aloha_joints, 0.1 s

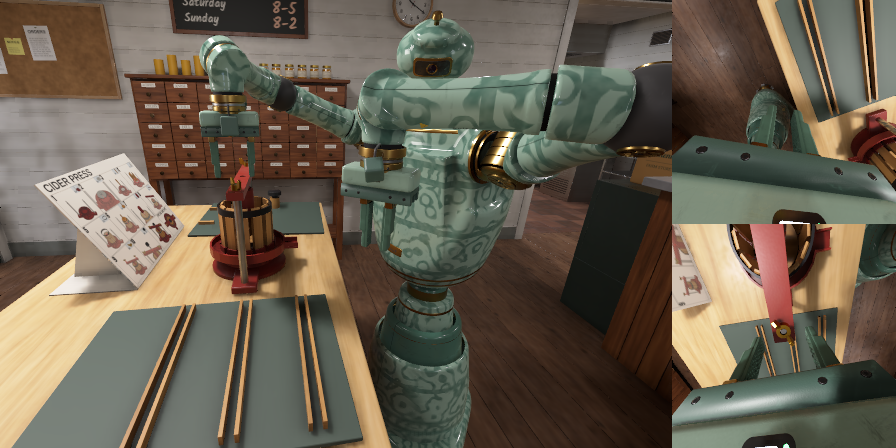R joints 122 14 -97 67 -110 121 -61, 555 -78 295, 0 0 -100, -96 29 0, 58. L joints 132 55 -110 119 -104 106 -121, 416 242 228, 1 0 -100, 53 -85 0, 22. Torso joints 296. Base. Camera 726 628 442, -48 -80 -36, -86 51 2
[2.300, 0.957, -1.912, 2.083, -1.818, 1.857, -2.109, 0.20, 2.131, 0.244, -1.688, 1.170, -1.927, 2.108, -1.072, 0.53, 0.296, 0.000, 0.000, 0.000]

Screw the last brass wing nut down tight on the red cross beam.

[2.299, 0.956, -1.912, 2.083, -1.818, 1.857, -2.108, 0.20, 2.117, 0.250, -1.684, 1.182, -1.933, 2.097, -1.034, 0.53, 0.296, 0.000, 0.000, 0.000]
